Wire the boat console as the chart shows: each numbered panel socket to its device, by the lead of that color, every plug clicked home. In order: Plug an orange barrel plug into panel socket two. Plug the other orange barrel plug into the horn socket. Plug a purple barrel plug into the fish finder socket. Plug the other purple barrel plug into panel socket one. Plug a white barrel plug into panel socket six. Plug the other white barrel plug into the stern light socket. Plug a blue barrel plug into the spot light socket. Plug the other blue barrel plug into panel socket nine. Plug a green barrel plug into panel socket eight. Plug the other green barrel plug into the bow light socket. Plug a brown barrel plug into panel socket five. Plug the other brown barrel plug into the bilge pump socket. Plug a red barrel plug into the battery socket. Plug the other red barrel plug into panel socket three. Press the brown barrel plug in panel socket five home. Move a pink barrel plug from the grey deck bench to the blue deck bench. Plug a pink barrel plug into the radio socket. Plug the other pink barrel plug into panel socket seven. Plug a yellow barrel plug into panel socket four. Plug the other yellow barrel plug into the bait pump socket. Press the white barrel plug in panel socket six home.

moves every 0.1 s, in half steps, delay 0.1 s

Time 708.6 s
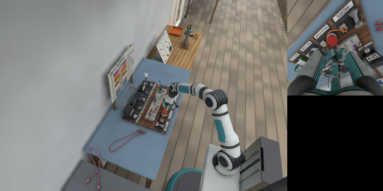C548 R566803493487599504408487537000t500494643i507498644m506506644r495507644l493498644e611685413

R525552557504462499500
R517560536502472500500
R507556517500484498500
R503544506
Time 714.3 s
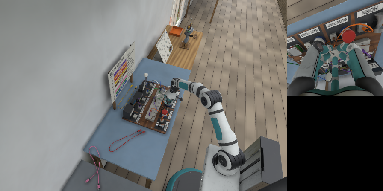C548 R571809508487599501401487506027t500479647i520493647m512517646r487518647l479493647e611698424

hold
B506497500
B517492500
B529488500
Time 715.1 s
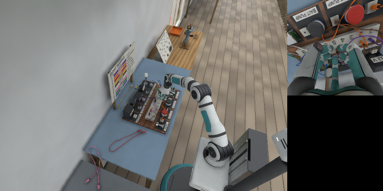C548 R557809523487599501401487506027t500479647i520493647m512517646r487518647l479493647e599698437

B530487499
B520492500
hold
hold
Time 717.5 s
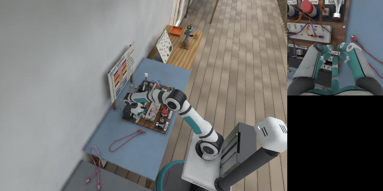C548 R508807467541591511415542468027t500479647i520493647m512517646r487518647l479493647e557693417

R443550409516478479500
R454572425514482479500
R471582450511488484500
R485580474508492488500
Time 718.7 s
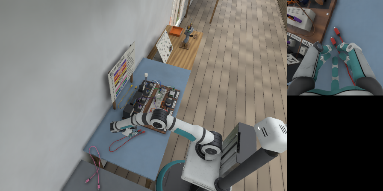C548 R495834446555577533434564461027t500479647i520493647m512517646r487518647l479493647e535720403

R536506520
R534510518500504500500
R527510513l499500500
R525512512500500500500
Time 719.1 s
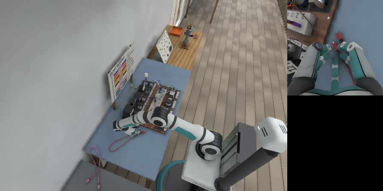C548 R501836450556576531433564463030t500477647i522493647m514519646r486519647l478493647e536719405

R522512510
R516514507
R511516506t500502500i498501500m499499500r502498500l502500500
R507514503t500506500i495502500m497496500r504495500l505501500
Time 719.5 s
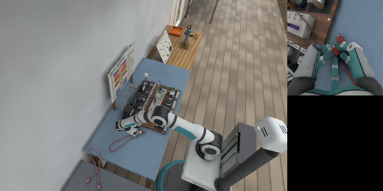C548 R504839452556576531433565463030t500477647i522493647m514519646r486519647l478493647e537719407

R502508502t500509500i492503500m495493500r506493500l508502500
Rt500506500i494502500m494493501r504496500l510503500
R502502502t500506500i494502500m497497501r502498500l505502500
R502502500t500501499i498501499m498500499r502498499l502501499
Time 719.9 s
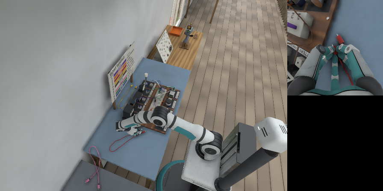C548 R504841452556576531433564463015t500485647i515495647m510512647r490512647l486495647e536720407

Rt500504497i495502496m496497496r505495496l504501496
R500500500t500505497i493502495m494495495r507493495l507502495
hold
hold
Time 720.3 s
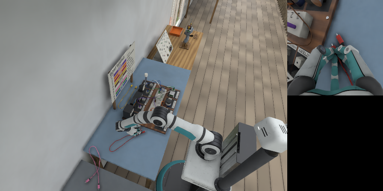C548 R504841452556576531433565463009t500489645i511496644m510510645r491509646l489496645e536721407

hold
Ri495502498m494496497
hold
hold
Rt500503498r506495496
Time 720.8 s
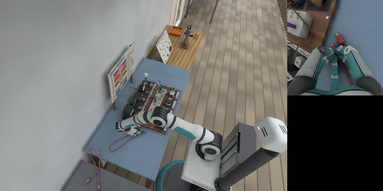C548 R504841452556576531433565463008t500489645i510498645m510509645r491509646l489496644e536721407

Rm494496497
R502498502
R503498504
hold
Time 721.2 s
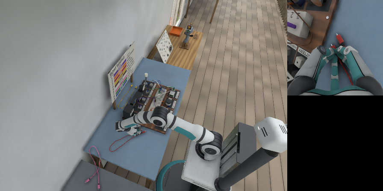C548 R504841452556576531433565463008t500490645i510498645m510508645r491509646l489496644e536721407

hold
hold
hold
hold
hold
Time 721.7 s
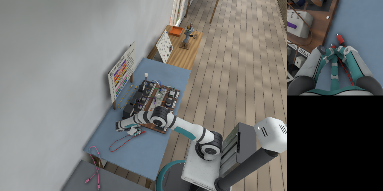C548 R504841452556576531433565463008t500489645i510497645m510509646r491509646l489496644e536721407

hold
hold
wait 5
R502496500
R502492500
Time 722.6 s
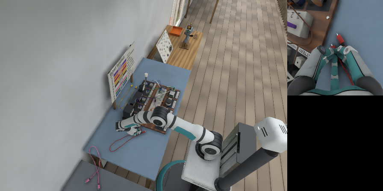C548 R504841452556576531433565463008t500489645i510497645m509509646r491509646l489496644e536720407

R504486499
R502482502496500501500
R498476502472496505500
R494472503449492509500
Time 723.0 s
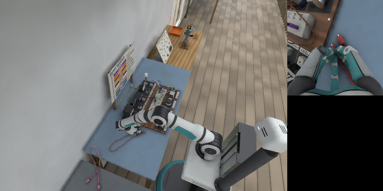C548 R504838452556578529433563460008t500489645i510497645m509509646r491509646l489496644e537719407

R492472503440488515500
R490476502440486519500
R490480500443484525500
R490484500445482530500
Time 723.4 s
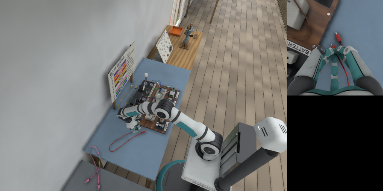C548 R501833451542590493433526430008t500489645i510497645m509509646r491509646l489496644e544712417

R492488499447482534500
R494492501450482538500
R496496501455482541500
R498498500458482546500
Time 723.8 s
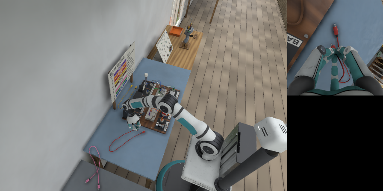C548 R498831450521590463444480420008t500489645i510497645m509509646r491509646l489496644e550711426

R500502502460484550500
R505506503465486553500
R509512502470490556500
R511516502475494553500
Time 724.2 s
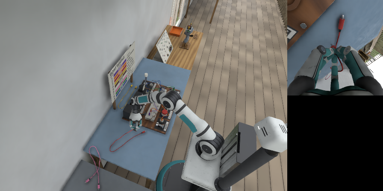C548 R498833450492580440469441426008t500489645i510497645m509509646r491509646l489496644e557714435

R508512501486498535500
hold
hold
hold
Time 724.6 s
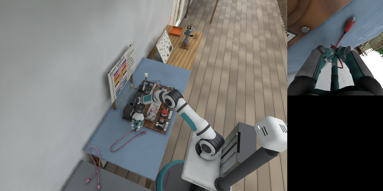C548 R498834450480573435480432429008t500489645i510497645m509509646r491509646l489496644e559715438

R502498500
hold
hold
hold
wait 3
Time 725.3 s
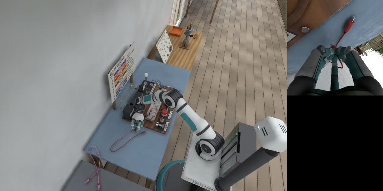C548 R498834450481574435479432429008t500489645i510498645m509509646r491509646l489496644e559715438

hold
R505508503489498504500t500503499l505502498
R506518509481498506500i497501498m495497497r506496497l504502498
R504520511t500502499i497500498
R504510509500500500500i498500499m495498498r505497498l503501499
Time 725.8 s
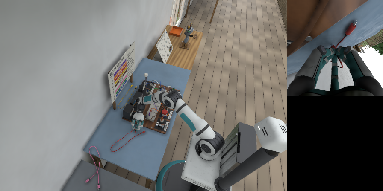C548 R499837452480567429482426436009t500489645i510497644m510510646r491510646l489497645e559723442

R503502504515500495500t500502499m495497497r505496497
R502498500527500493500
R502498500527500493500t500500499i499500499m496497497r504496497l502500499
R502500502527500491500t500498501i501499501m498499499r502499499l499499501
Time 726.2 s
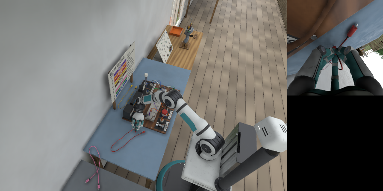C548 R499837453482577439479437426011t500489645i510497645m510511646r491511647l489497645e559716439

R502500502533500490500t500497501i503498502m498500500r501501500l497499501
R504496497541500489500m498499500
R503494493544500486500i502499501
R501494492546500485500m497498499r502499499
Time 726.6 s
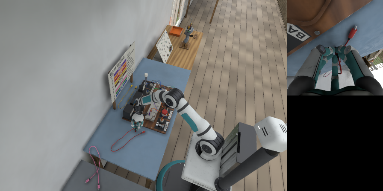C548 R499836454489592462474461412015t500486646i513496646m510513647r490513648l487496646e558704430

R501494492546500485500r503499499
R501494492546500485500m497497499
R500496490546500487500m496498499r504499499
R500496490545500488500r504500498
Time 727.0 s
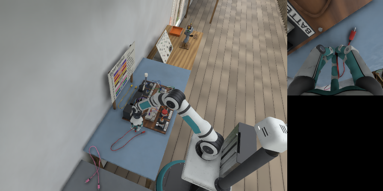C548 R499835454498600491472491404014t500486646i514496647m511512647r489511647l486496646e556697422

R500496490544500486500m495499498r505500498
R498498490543500488500
R499500494531498492500m495500498r506501499
R500500498519498494500m494500499
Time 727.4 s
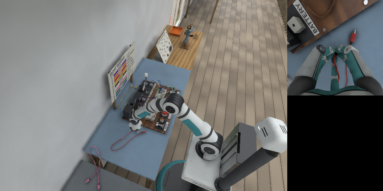C548 R499834453507597523473524407011t500486646i514496647m508511646r492511646l486496646e552694410

R502502500519500494500r504501499
R502502498525500493500m498501500r503500500
Rr501500500
R502502500498500500500t500501500r499500500
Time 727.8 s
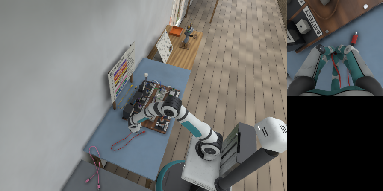C548 R499835453510593536475538411012t500484647i514496647m507511646r494512646l486496646e549695406

R502504502487500504500m501500500r498499500
R502504500481500506500
R502502498477500506500t500502499r499500501
R502500498475500509500m501500500
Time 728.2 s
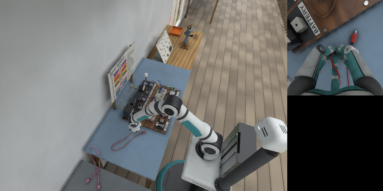C548 R499836452507597524473525407013t500485647i514496647m508511646r491512646l486496646e551695409

R502498502485500507500
R502498502494500503500
hold
Rt500499500
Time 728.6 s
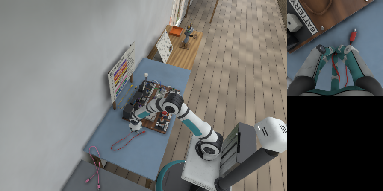C548 R499836452505599517473517405013t500486646i514496647m508511646r491512647l486496646e552694411

Rt500501500i498501500m499499500r502498499l501500500
R502498500498500500500i498501499m499499499
R502496500496500501500t500504498i494502496m496495497r504494496l506502497
R502494500492500501500t500507497i490503495m494492495r506491495l509503495
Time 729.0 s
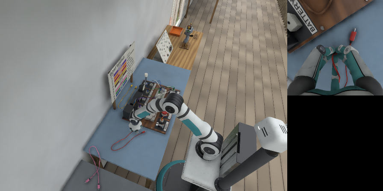C548 R499836452505599515473516405010t500487646i512496646m508510646r492511646l487496646e552694412

R502494498489500504500t500506497r506492495
R501496496487500504500t500504498i495502497m497495497r504495497l505502497
R499498494487500504500t500503498i495502497r503496497l505502498
R499498492489500504500t500504498i494502496m497496497r504495496l506502497
